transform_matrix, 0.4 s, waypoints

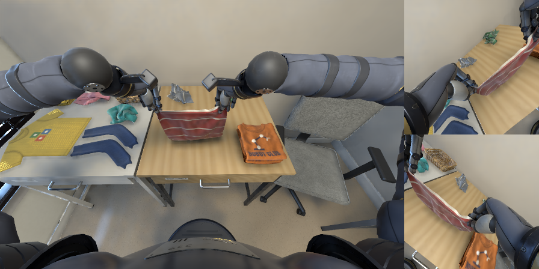R 480 -61 1084, 4 10 -99, 97 23 6, 0, tips 14 47 124, 22 53 126, 3 51 126, -13 47 121, -27 49 109. L 476 151 1092, 4 -10 -99, -98 19 -6, 0, tips 15 -43 124, 22 -50 126, 5 -47 125, -12 -47 122, -28 -49 109. Base. Head 0 52. Camera 122 0 1407, 62 0 -79, 0 -100 0
right matrix: -0.233 0.972 0.038 0.480 0.969 0.228 0.099 -0.061 0.087 0.060 -0.994 1.084; gripper: 0.000; thumb: 0.014 0.047 0.124; index: 0.022 0.053 0.126; middle: 0.003 0.051 0.126; ring: -0.013 0.047 0.121; little: -0.027 0.049 0.109
left matrix: -0.199 -0.979 0.039 0.476 -0.976 0.194 -0.100 0.151 0.090 -0.058 -0.994 1.092; gripper: 0.000; thumb: 0.015 -0.043 0.124; index: 0.022 -0.050 0.126; middle: 0.005 -0.047 0.125; ring: -0.012 -0.047 0.122; little: -0.028 -0.049 0.109
base: 0.000 0.000 0.000
head: 0.001 0.909

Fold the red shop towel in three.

right matrix: -0.232 0.972 0.035 0.483 0.969 0.228 0.098 -0.061 0.087 0.056 -0.995 1.083; thumb: 0.020 0.081 0.103; index: 0.019 0.030 0.115; middle: 0.005 0.040 0.120
left matrix: -0.198 -0.980 0.036 0.479 -0.976 0.193 -0.099 0.151 0.090 -0.054 -0.994 1.091; thumb: 0.020 -0.079 0.103; index: 0.019 -0.029 0.115; middle: 0.005 -0.037 0.119; ring: -0.012 -0.048 0.122
base: -0.013 0.000 0.000
head: -0.001 0.908
